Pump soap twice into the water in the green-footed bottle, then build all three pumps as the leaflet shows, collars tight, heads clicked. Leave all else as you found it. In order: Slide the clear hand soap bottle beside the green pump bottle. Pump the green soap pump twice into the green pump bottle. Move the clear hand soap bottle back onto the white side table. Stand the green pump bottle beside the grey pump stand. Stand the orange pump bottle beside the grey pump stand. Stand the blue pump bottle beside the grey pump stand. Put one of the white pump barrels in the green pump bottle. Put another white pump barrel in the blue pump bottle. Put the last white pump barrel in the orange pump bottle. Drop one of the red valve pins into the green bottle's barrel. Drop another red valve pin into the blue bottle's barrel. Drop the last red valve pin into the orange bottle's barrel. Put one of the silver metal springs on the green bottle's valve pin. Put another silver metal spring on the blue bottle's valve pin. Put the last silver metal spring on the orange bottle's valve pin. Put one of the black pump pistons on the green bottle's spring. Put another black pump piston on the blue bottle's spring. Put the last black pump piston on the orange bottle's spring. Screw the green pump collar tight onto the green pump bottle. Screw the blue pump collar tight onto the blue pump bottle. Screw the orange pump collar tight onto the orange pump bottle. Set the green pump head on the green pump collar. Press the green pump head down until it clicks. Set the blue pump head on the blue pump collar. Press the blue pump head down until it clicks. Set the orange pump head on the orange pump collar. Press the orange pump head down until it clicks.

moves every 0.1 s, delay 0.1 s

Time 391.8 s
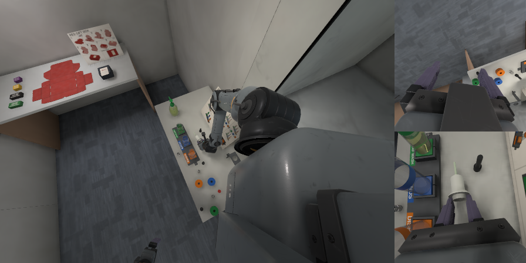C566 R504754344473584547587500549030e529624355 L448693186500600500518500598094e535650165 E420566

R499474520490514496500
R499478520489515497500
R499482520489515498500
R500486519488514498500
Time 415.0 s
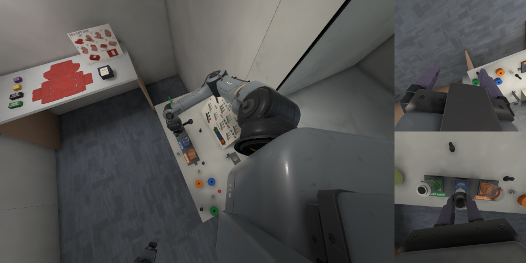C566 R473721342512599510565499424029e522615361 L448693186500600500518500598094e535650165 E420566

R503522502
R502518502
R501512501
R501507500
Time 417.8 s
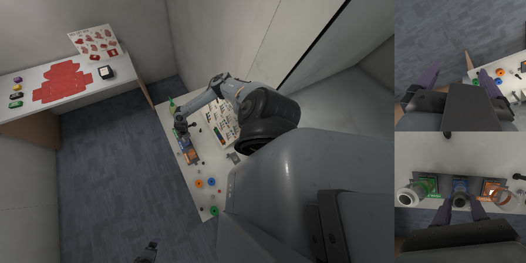C566 R474733343502600501565500424044e528615362 L448693186500600500518500598094e535650165 E420566

R514486494500499500500
R522493491500498500500
R527499490500498500500
R535503486500498500500
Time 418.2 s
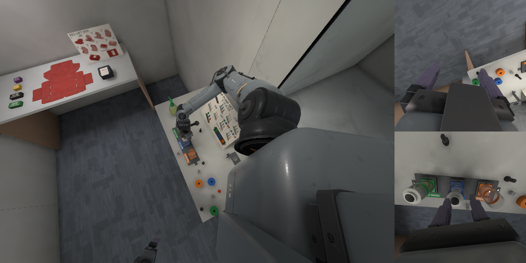C566 R480728341501600501566500425044e532611365 L448693186500600500518500598094e535650165 E420566

R542504483500497500500
R546504482499496500500
R548505482499496500500
R547505482500497500500
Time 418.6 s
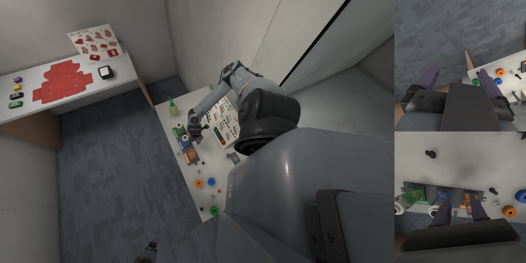C566 R500730332502600501570500428044e543607367 L448693186500600500518500598094e535650165 E420566

R548504481500497500500
R548504482500496501500
R548505482500496501500
R548505481500497500500
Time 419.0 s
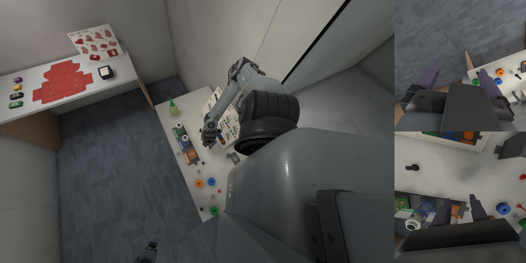C566 R519731325501600501573500432044e549604368 L448693186500600500518500598094e535650165 E420566

R547504481499497500500
R547504481499496500500e511502497
R547504482500496500500
R547504481500497501500
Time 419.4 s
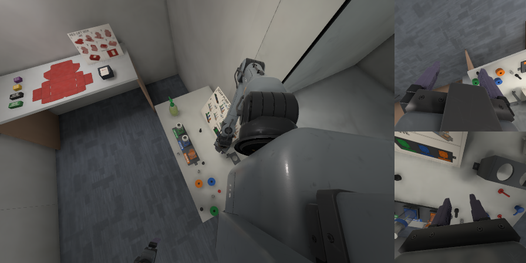C566 R541733317501600500577499436044e555604367 L448693186500600500518500598094e535650165 E420566

R549505481500497500500
R548505481500496500500
R546504482500496501500
R547504482500497501500
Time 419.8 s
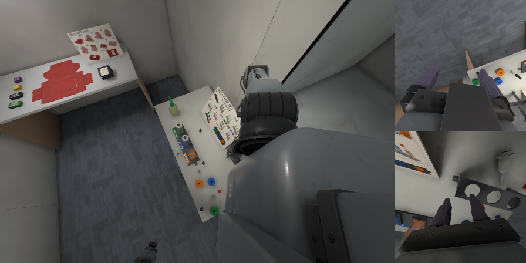C566 R562735308501600500580499440044e562609362 L448693186500600500518500598094e535650165 E420566

R546504482500497500500
R541504483500497500500
R536506486500497500500
R531511488500498500500e510515483
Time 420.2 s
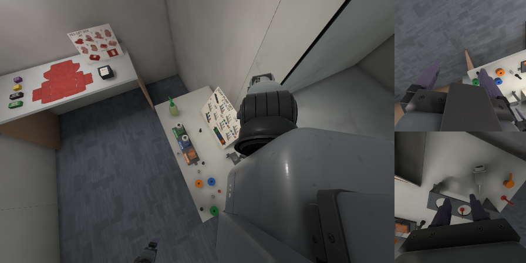C566 R582737300500600500583500444044e570614355 L448693186500600500518500598094e535650165 E420566

R526517490500499500500
R519524492500499500500
R515527494500499500500
R510524496500499500500
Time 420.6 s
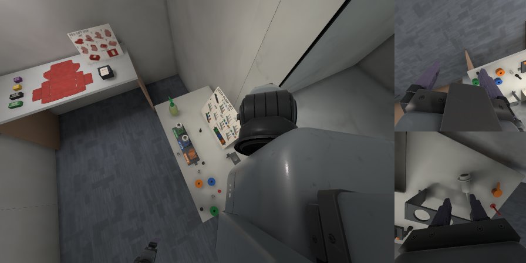C566 R594744296500600500584500446044e574621347 L448693186500600500518500598094e535650165 E420566

R507517498
R503510500
R500505500
hold
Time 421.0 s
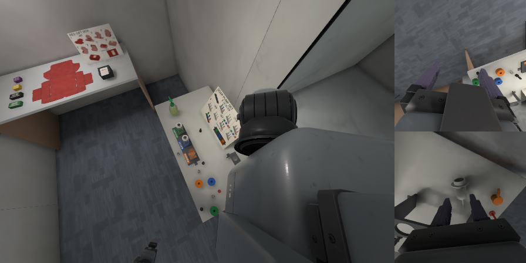C566 R597752294500600500585500447044e575626341 L448693186500600500518500598094e535650165 E420566

hold
hold
R502508500500501500500
R503516500500503500500
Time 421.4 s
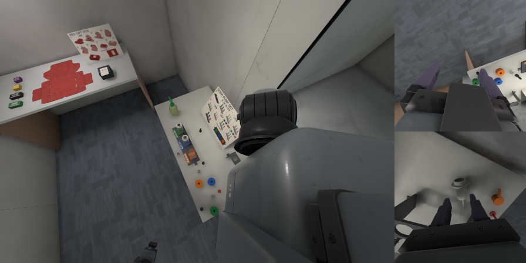C566 R597753294500600500585500447044e575626341 L448693186500600500518500598094e535650165 E420566

R503517499
R502514500500502500500
R500512501
R500512500
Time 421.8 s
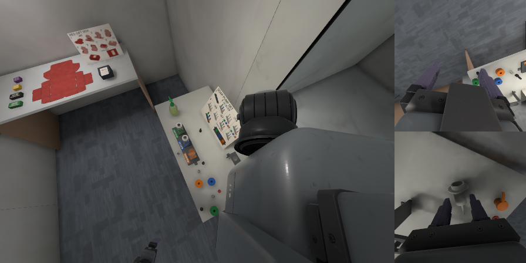C566 R598760294500600500583500444044e576630335 L448693186500600500518500598094e535650165 E420566

R500512501
R500510500
R500506500
hold
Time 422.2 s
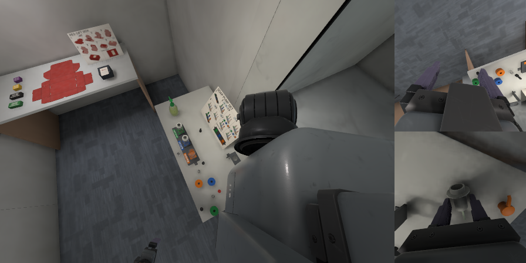C566 R598765295500600500583500444044e576633331 L448693186500600500518500598094e535650165 E420566

hold
R500500500500500500496
hold
hold
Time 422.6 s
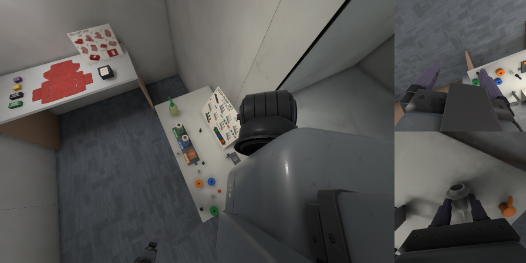C566 R598765294500600500583500444044e576633331 L448693186500600500518500598094e535650165 E420566

hold
R500500500500500500496
hold
R500500500500500500496
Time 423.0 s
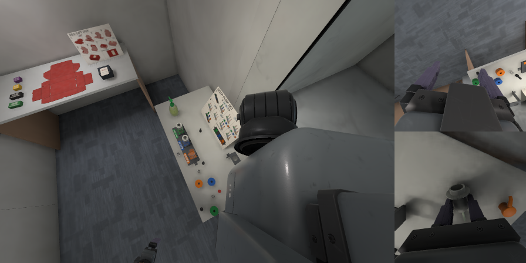C566 R598765294500600500583500444036e576633331 L448693186500600500518500598094e535650165 E420566

hold
R500500500500500500496
hold
R500500500500500500496
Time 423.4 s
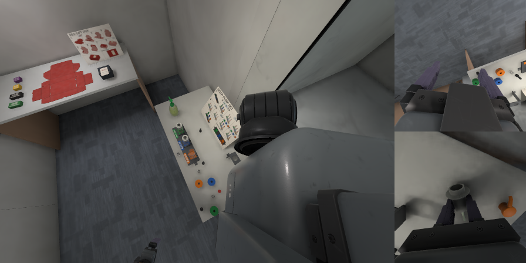C566 R598765294500600500583500444030e576633331 L448693186500600500518500598094e535650165 E420566

hold
hold
hold
R500489500500499500500
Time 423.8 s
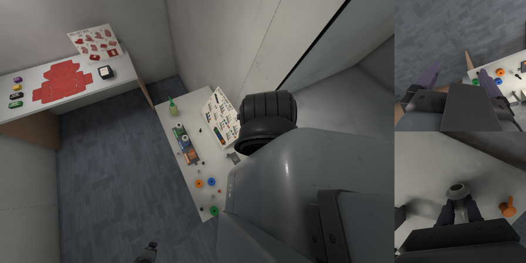C566 R598765294500600500583500444030e576633331 L448693186500600500518500598094e535650165 E420566

R501480500500496500500
R503483501500490500500
R503492499499485500500e493499507
R502498499499482500500e492504502
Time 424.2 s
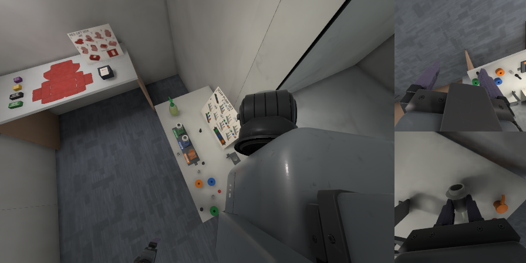C566 R599759294500600500588500453030e575630336 L448693186500600500518500598094e535650165 E420566

R503501500500481500500
R505503499500482500500
R504503499500482500500
R503503500500481500500
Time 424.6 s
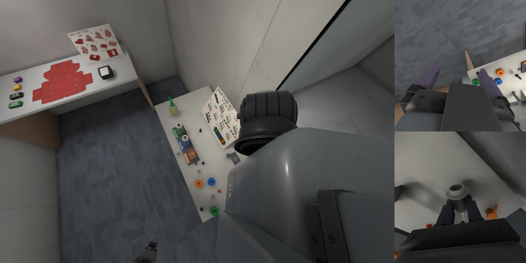C566 R600760294500600499598500480030e573632335 L448693186500600500518500598094e535650165 E420566

R504503500500481500500
R504503499500482500500
R503503499500482500500
R504503499500482500500
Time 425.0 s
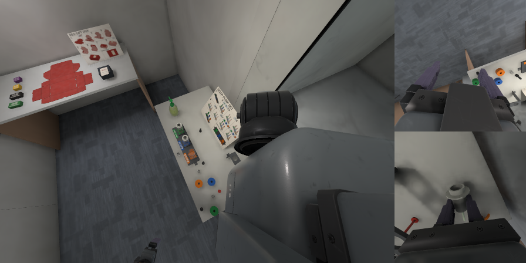C566 R602761294500600500600500505030e571633334 L448693186500600500518500598094e535650165 E420566

R504503500500482500500
R504503499500482500500
R503503499500483500500e492506495
R503503500500486500500
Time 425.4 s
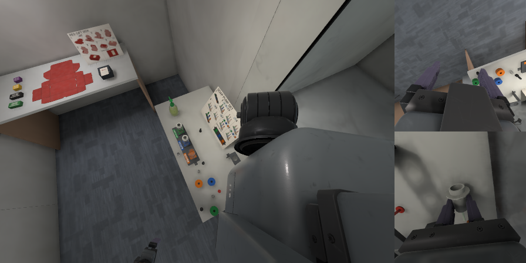C566 R603762294500600500594500533030e570635332 L448693186500600500518500598094e535650165 E420566

R501504501500491500500
R502506500500495499500
R501507499500498500516
hold
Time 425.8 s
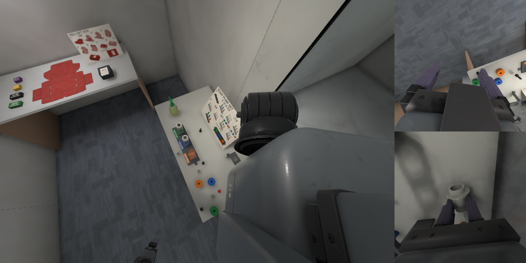C566 R604764294501600500588500547030e568638330 L448693186500600500518500598094e535650165 E420566

hold
R500500501
hold
hold
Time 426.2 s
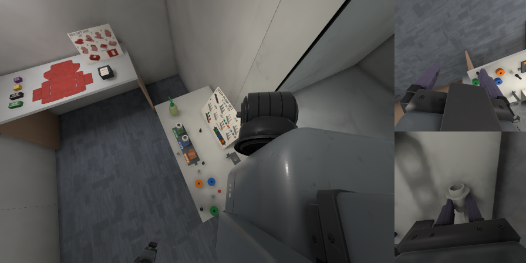C566 R604765294500600500588500548044e568638329 L448693186500600500518500598094e535650165 E420566

hold
hold
hold
R500491500
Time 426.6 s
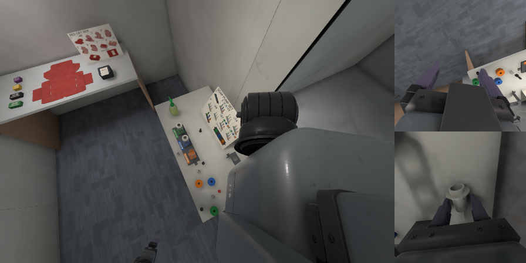C566 R604765294500600500588500548046e568638329 L448693186500600500518500598094e535650165 E420566

R500482500
R500479502499500499500
R498479502498500499500
R496482507496500498500
